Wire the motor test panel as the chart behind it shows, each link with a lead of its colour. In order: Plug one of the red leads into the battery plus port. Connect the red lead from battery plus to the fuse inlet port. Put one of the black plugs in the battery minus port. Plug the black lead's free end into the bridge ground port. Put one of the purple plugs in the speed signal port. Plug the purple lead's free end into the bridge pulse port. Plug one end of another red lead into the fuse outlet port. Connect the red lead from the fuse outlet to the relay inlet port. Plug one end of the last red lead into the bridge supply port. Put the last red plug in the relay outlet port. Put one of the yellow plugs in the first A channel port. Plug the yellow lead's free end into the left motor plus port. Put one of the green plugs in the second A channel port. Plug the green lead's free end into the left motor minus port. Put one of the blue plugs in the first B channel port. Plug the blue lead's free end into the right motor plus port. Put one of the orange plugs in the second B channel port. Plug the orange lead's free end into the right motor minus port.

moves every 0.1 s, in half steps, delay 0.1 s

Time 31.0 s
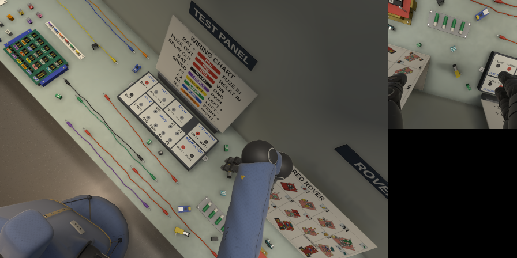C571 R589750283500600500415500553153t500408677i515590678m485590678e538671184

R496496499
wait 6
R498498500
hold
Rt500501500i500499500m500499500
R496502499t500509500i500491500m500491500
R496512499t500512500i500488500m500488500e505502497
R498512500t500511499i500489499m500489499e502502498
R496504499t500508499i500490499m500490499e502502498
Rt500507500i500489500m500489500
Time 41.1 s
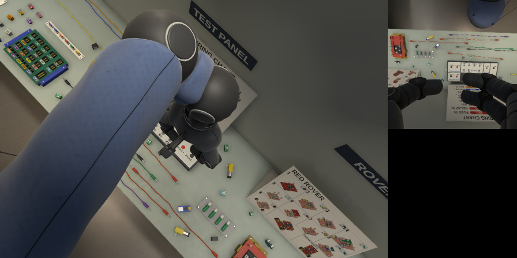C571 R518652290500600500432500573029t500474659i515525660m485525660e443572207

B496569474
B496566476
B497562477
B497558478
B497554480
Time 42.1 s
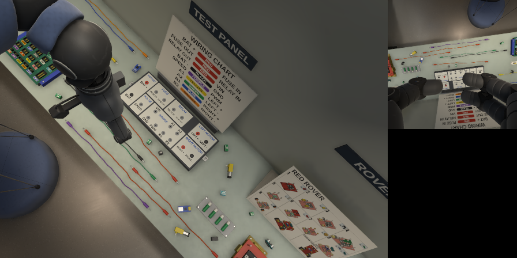C571 R476652303500600500445500583029t500474659i515525660m485525660e388572232

B499520493
B499513495
B500506497
hold
hold
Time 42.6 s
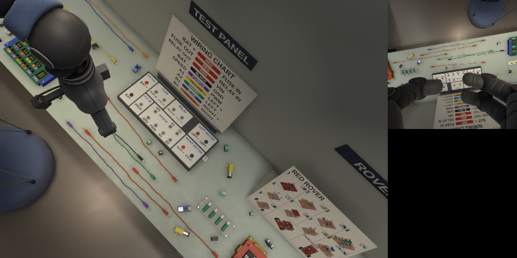C571 R470652306500600500447500585029t500474659i515525660m485525660e381572237

hold
hold
hold
R496496501
R496498497
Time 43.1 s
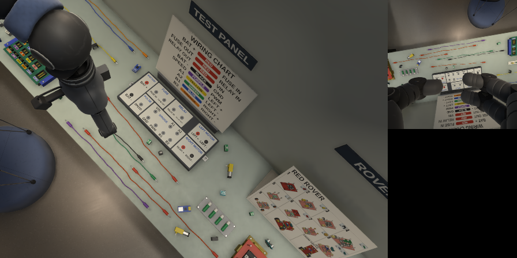C571 R470652306500600500447500585029t500474659i515525660m485525660e380571238

R497498495
R497496493
R496496489502500498500
R494496487
R495496483504502499500
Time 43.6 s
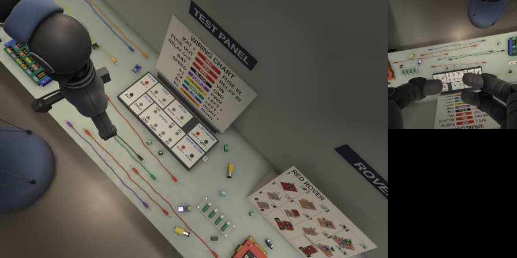C571 R470652303500600501447499585029t500474659i515525660m485525660e380572235

R497496483
R498496479504500499500
R496496477
R495496475504500499500
R495496473504502499500
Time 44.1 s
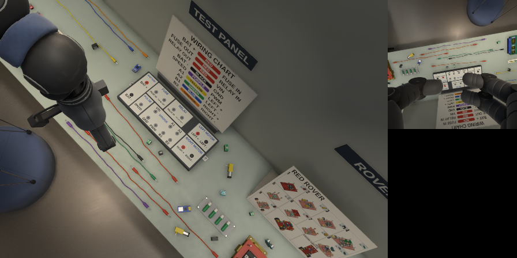C571 R470652298501600504447497585029t500474659i515525660m485525660e378574229

R495498471507502497500
R494500468507500497500
R494500466506500499500
R496500467506500499500
R496502467507500497500
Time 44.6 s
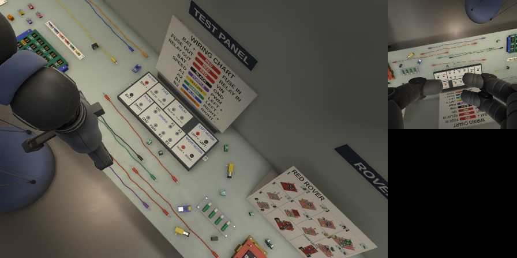C571 R470653290502599510448493585029t500474659i515525660m485525660e376579218

R495504464507500497500
R493506464509500498500
R492508466509498498500
R493510464509498498500e491532451
R492512466509500498500e491536451
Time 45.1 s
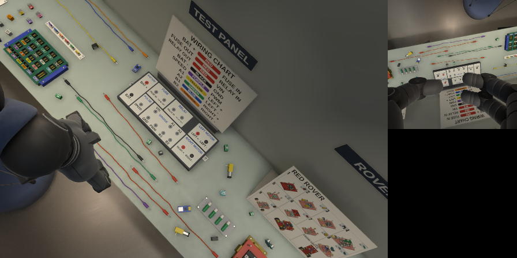C571 R470655280504598518447487584029t500474659i515525660m485525660e373587205

R492512468511498498500e493542450
R493516470511498498500
R493518472511498498500
R493522474511496498500
R492522476511496498500
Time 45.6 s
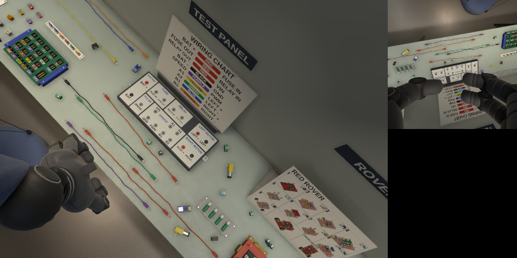C571 R469660272506596527446480582029t500474659i515525660m485525660e370598191

R494524480511496496500
R493524484513496496500
R494526489513494498500
R495528493511494498500
R494530497511494496500
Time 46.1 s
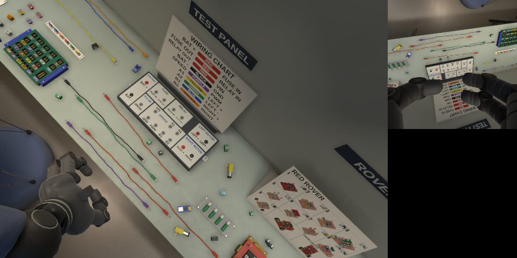C571 R468668266506592540441472575029t500474659i515525660m485525660e370617176

R493528503513492496500
R495528507513492496500
R495530513513492496500
R494530519513490494500
R495528526513490494500e525586476
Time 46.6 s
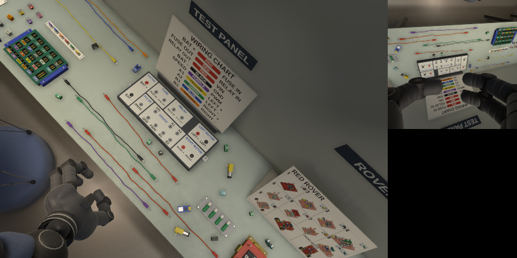C571 R468676268507587550436466568029t500474659i515525660m485525660e372632168

R496524532513488494500e530586481
R495526536513488496500e531580488
R494522542513488494500e530578492
R495522546513488494500e533580496
R494522552513486494500e536578501
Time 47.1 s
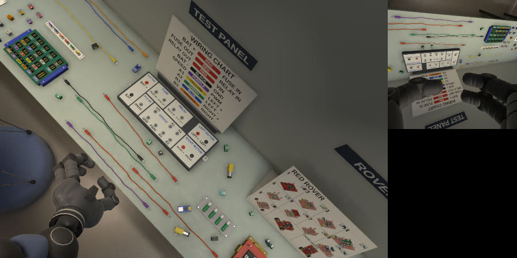C571 R467683277505579561427461556029t500474659i515525660m485525660e379654164

R495524556511486494500e541576508
R499526559511486494500e544572515
R500532563511484494500e543566518
R501538567509484496500e545560521
R503548572507486497500e544554525
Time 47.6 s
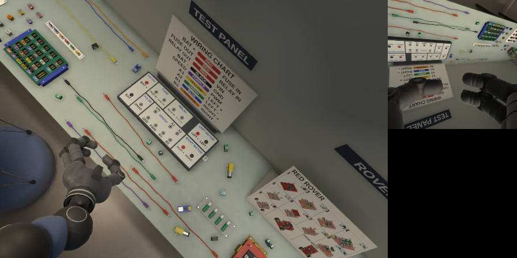C571 R467691292500572569418460541029t500474659i515525660m485525660e392675167

R504560576504486499500e543552529
R503572578504484499500e545548533
R503576582502482498500e548542538
R498582585500482498500e551542544
R494586595498480498500e555538553
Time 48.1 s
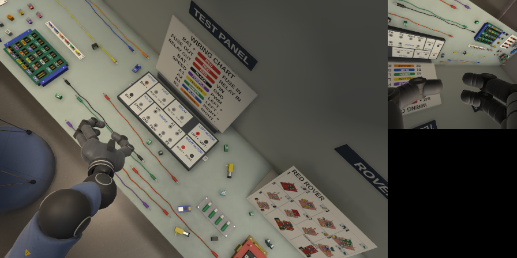C571 R469711314489569572412460526029t500474659i515525660m485525660e410693180

R489584598498482498500e557536556
R484574593497482495500e551526555
R476572593497480495500e552522559
R472568590495480493500e553518563
R470566590495480493500e549518564
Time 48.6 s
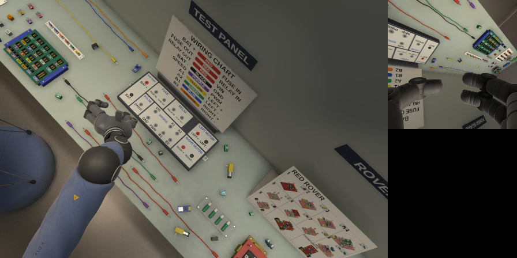C571 R466731337479571567408462511029t500474659i515525660m485525660e423699193

R469562588495480493500e548510566
R466560583493480493500e550504571
R465556579492480490500e546496570
R463554574492480488500e540494567
R462550570492480488500e540488569
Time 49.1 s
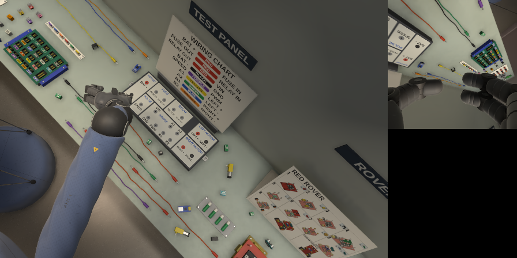C571 R457751362471577557405469493029t500474659i515525660m485525660e439700216

R463550564492480490500e537486570
R464548558492480488500e535484570
R466546550490480488500e530480567
R467544545490480488500e528478566
R470542541490480486500e526474566
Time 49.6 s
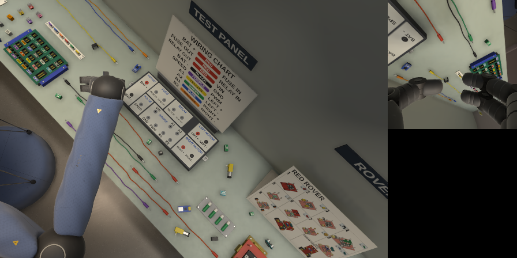C571 R448764376469583546405476478029t500474659i515525660m485525660e447697232

R473540536490482486500e524472564
R476538530490482486500e523468561
R479534524490482486500
R482534519489484486500e517468558
R487532516489484486500e513456560
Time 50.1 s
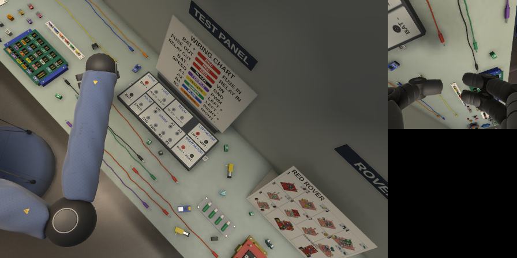C571 R442776385472590533408485463029t500474659i515525660m485525660e453689250

R491528513490484486500e510458553
R492528509490486488500e509464549
R495522505490486488500e507466546
R498522502490486486500e503466547
R502520500490488486500e502468541
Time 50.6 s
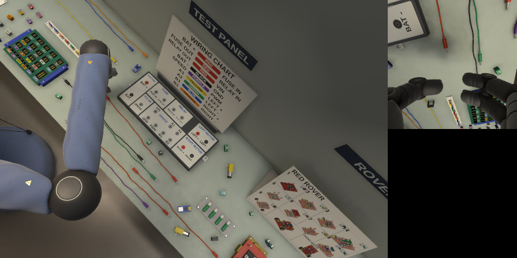C571 R441784387479596520413491451029t500474659i515525660m485525660e456678264

R504514499490490488500e502472543
R505512497490490488500e501468537
R505514495492490488500e499472536
R505512495492490490500e499478535
R509506494492492490500e498472530
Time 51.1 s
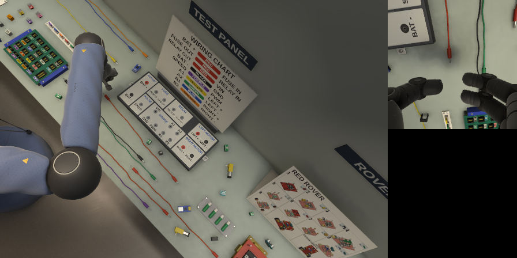C571 R443790386488599511418496443029t500474659i515525660m485525660e456670275

R509508494492492490500e499478528
R507504493494492491500e497480524
R505504495495494493500e498482522
R507502495495496493500
R507500495495496493500e499490518
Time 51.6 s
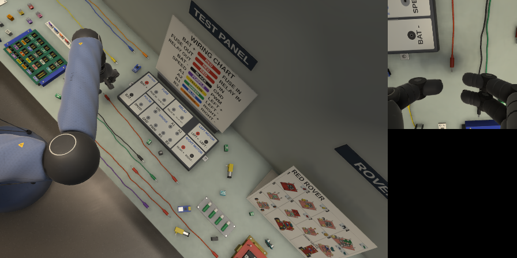C571 R446792384496600503423499437029t500474659i515525660m485525660e455662283

R505502495495496495500
R503500496497496495500e498490512
R503500496
R500496498498498498500
hold
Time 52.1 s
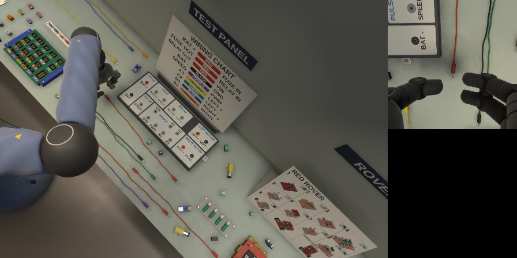C571 R448793383499600501425500434029t500474659i515525660m485525660e455660285

R498498502
hold
R498498500
hold
hold
R498492502
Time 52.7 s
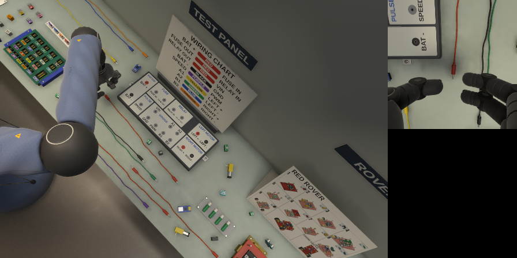C571 R448793383500600500425500434029t500474659i515525660m485525660e455659286

R498488502
R496498499
R496516499500498500500
R498538500e504522513
R500552502
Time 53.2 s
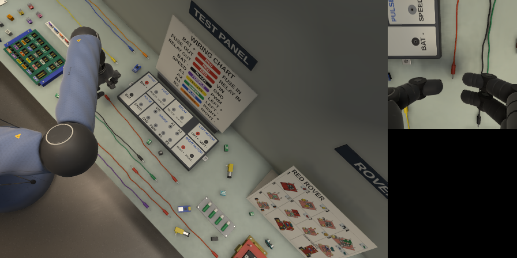C571 R448795383500600500425500433029t500474659i515525660m485525660e455661287

R498556502
R496552499
R496536499500500498500
R496522499
R498508502
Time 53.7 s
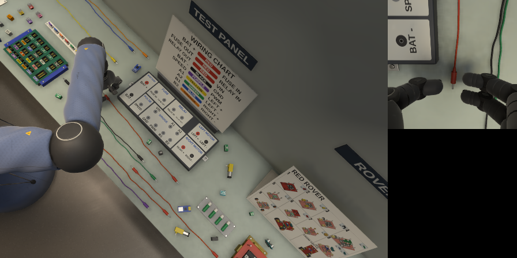C571 R448808383500600500425500433029t500474659i515525660m485525660e456668289

hold
hold
hold
R495520495500502500500t500505500i500495500m500495500
R494542491500504500500
R495544493i500495500m500495500
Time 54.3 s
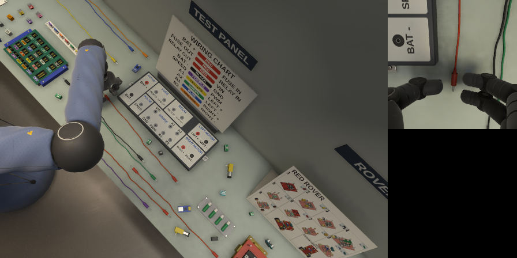C571 R448813382500600500425500434024t500476659i515523660m485523660e456672289

R498532498t500503500i500495500m500495500e501518506
R496518499t500503500i500495500m500495500e501512506
R498506500t500503500i500495500m500495500
R498500500t500503500i500495500m500495500
Rt500504500i500495500m500495500
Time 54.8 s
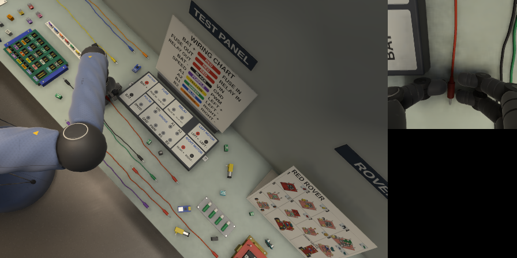C571 R448819381500600500424500435013t500481659i515516660m485516660e457675290

Rt500504500i500495500m500495500
Rt500504500i500495500m500495500
Rt500500499i500499500m500499500
Rt500502499i500498499m500498499
Rt500504498i500497498m500497498
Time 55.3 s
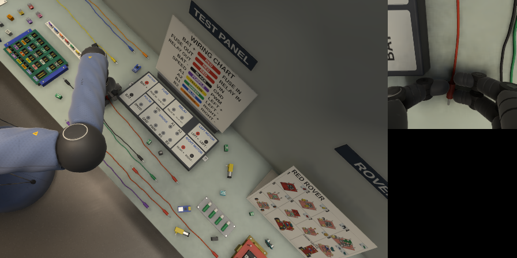C571 R448819381500600500424500435005t500484659i515511660m485511660e457675290

hold
hold
R498494502
R498486502500502500500
R496468501502506498500
R489448502504516499500
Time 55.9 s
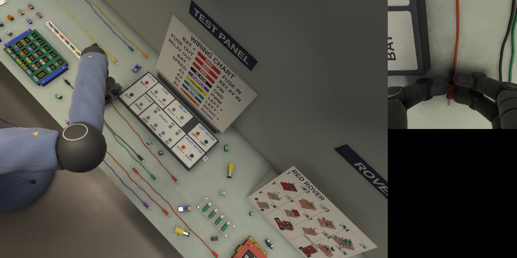C571 R448818381500600500424500436005t500484659i515511660m485511660e457674290

R478424506510536500500
R468402510515556499500e495466440
R461384513520572502500e494476424
R456378516523582506500e497518410
R459378514525582509500e496522414
